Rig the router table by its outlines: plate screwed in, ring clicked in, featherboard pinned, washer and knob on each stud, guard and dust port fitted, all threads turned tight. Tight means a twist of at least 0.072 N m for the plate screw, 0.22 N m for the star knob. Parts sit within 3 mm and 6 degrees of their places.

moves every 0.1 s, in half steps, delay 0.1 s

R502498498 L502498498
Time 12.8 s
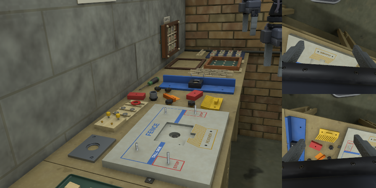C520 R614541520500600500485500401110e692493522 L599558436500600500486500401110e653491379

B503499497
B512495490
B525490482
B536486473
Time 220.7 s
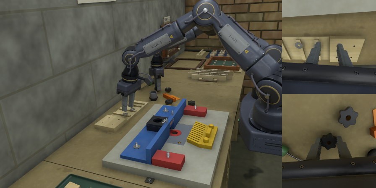C520 R521622591500600500519500402034e594536582 L479610501486599509443500418036e558519482

L485528538500502498500
L494520514
L498508502
hold
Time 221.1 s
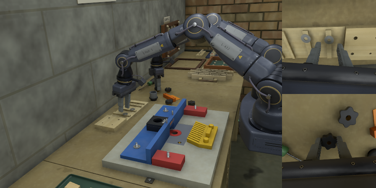C520 R521622591500600500519500402034e595536582 L475616512489599508441500419036e552529487

L502498498
hold
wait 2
L502498496
hold
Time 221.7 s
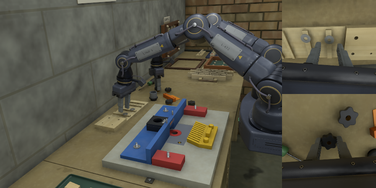C520 R521622591500600500519500402034e594536582 L475616512489599508441500419036e552529487

L502498496
Le500508506
hold
L502502500
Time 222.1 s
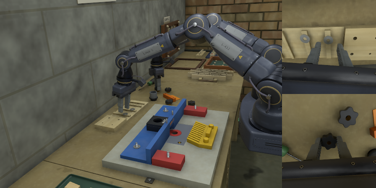C520 R521622591500600500519500402034e594536582 L475616511489599508441500419036e553529487

L502512500
L502524500
L502518500
hold
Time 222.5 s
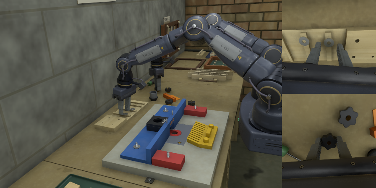C520 R521622591500600500519500402034e595536582 L475620512489599508441500419036e552531488

hold
hold
L502506498500502500500
L502510498500502500464
L502508498
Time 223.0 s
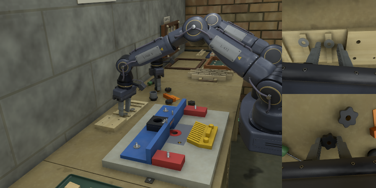C520 R521622591500600500519500402034e595536582 L475621512489599508441500420036e552531488

hold
hold
hold
hold
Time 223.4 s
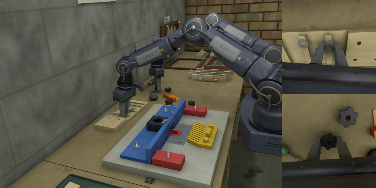C520 R521622591500600500519500402034e595536582 L475622512489599508441500420023e552532488

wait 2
L502482498
L504464494
L510450474
L519446450500498500500
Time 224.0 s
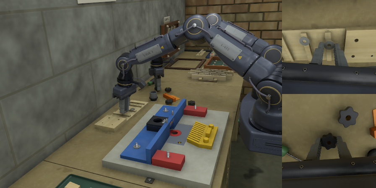C520 R521622591500600500519500402034e595536582 L476617511489599508441500420023e552530488

L531452423
L540464401498498500500e529438461
L542474393e527444458
L544480391500496500500e525450450
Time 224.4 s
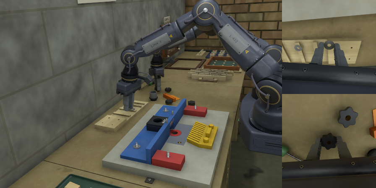C520 R521622590500600500519500402034e594536582 L482608493489599508442500419023e558517480

L544484389e523454444
L544484389
L542486393498498498500
L542488389498496498500
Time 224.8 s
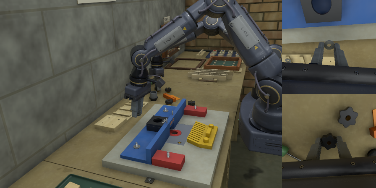C520 R521622590500600500519500402034e594536582 L491604469488599508443500418023e564505467

L542488389500496500500
L544490389500496500500
L544492389e519480444
L542492395500498500500
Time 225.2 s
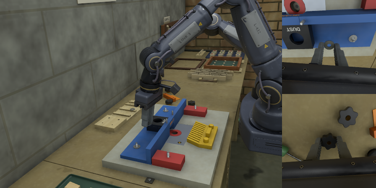C520 R521622590500600500519500402034e594536582 L500602445488599508446500416023e569498452

L542494393498496500500
L542498393
L540508403500498500500
L533518419500498500500
